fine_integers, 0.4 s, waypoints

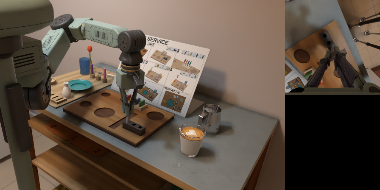R 485 -185 94, -1 0 -100, -87 50 1, 9. Base. Camera -167 -689 546, 74 51 -43, 59 -81 6
48547,-18542,9352,15702,-27095,-108,853,0,0,0

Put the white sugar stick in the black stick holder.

48587,-18526,8082,15703,-27099,-100,637,4,0,0
